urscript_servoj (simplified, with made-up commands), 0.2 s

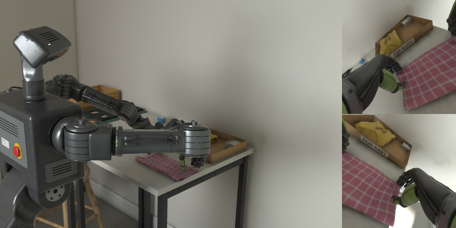R joints 89 40 -103 100 47 -57 78, 573 -144 34, 6 8 -100, 100 -1 6, 39, tips 15 20 124, 21 74 125, 4 74 125, -13 74 121, -27 76 109. L joints 90 28 -105 95 47 -60 82, 578 65 36, 7 -6 -100, -100 5 -8, 38, tips 15 -20 125, 21 -73 126, 4 -73 125, -13 -74 122, -28 -76 109. Torso joints 305. Base. Camera -580 -1181 753, 68 67 -31, 71 -71 2
right: servoj([1.5476, 0.7015, -1.8002, 1.7419, 0.8162, -1.0002, 1.3687])
right: rq_move(151)
right: set_thumb([0.015, 0.020, 0.124])
right: set_index([0.021, 0.074, 0.125])
right: set_middle([0.004, 0.074, 0.125])
right: set_ring([-0.013, 0.074, 0.121])
right: set_little([-0.027, 0.076, 0.109])
left: servoj([1.5687, 0.4855, -1.8244, 1.6536, 0.8142, -1.0432, 1.4284])
left: rq_move(155)
left: set_thumb([0.015, -0.020, 0.125])
left: set_index([0.021, -0.073, 0.126])
left: set_middle([0.004, -0.073, 0.125])
left: set_ring([-0.013, -0.074, 0.122])
left: set_little([-0.028, -0.076, 0.109])
set_torso([0.305])
set_base([0.000, 0.000, 0.0000])

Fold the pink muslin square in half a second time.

right: servoj([1.5484, 0.7020, -1.7994, 1.7398, 0.8202, -1.0001, 1.3649])
right: set_thumb([0.015, 0.019, 0.124])
right: set_middle([0.004, 0.074, 0.126])
left: servoj([1.5679, 0.4832, -1.8232, 1.6486, 0.8155, -1.0419, 1.4255])
left: set_thumb([0.015, -0.020, 0.124])
left: set_index([0.022, -0.072, 0.126])
left: set_ring([-0.012, -0.074, 0.122])
set_base([0.000, 0.000, -0.0002])
